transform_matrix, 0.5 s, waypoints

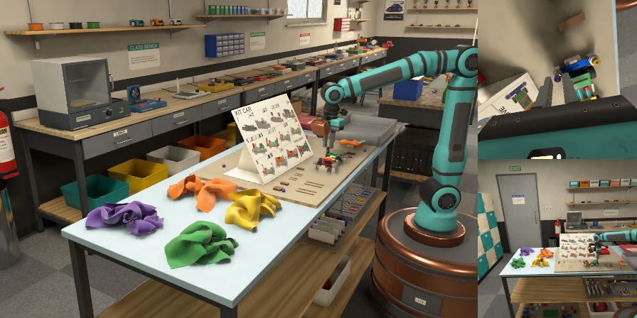R 582 -56 80, 0 0 -100, -66 75 0, 20. Base. Camera 1181 1577 618, -12 -93 -33, -99 13 0
matrix: -0.752 -0.659 -0.001 0.582 -0.659 0.752 -0.001 -0.056 0.001 0.000 -1.000 0.080; gripper: 0.020
base: 0.000 0.000 0.000

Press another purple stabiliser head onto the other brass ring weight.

matrix: -0.418 -0.909 -0.001 0.497 -0.909 0.418 0.000 -0.091 0.000 0.001 -1.000 0.092; gripper: 0.022
